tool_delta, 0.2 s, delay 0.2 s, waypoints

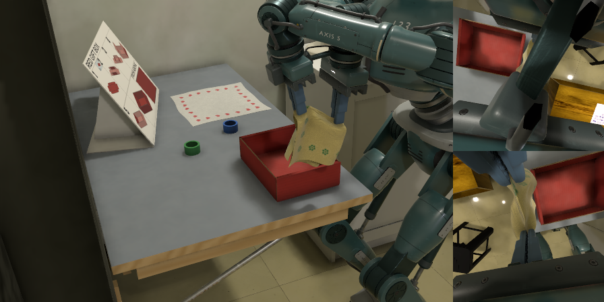R 204 498 1012, -8 100 2, -35 -5 94, 2. L 119 456 982, 20 97 13, 34 5 -94, 3. Base. Camera 1488, -3 49 87, 100 7 0

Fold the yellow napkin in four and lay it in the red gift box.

R495499525504507500502 L488503536500500500501 B501500500
